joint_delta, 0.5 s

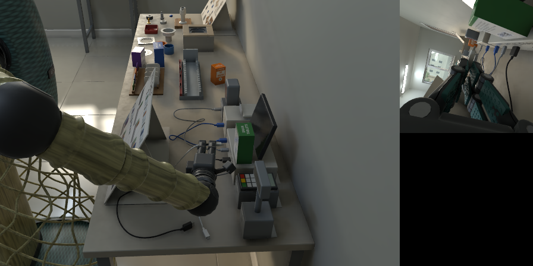R joints 116 54 23 103 41 -58 -56, 689 -237 173, 14 99 -8, 1 -8 -100, 7. Torso joints 731. Base. Camera 613 -1123 853, 5 82 -58, 100 -5 1

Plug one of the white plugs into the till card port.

R401458546465541508438493 T501 B500500500
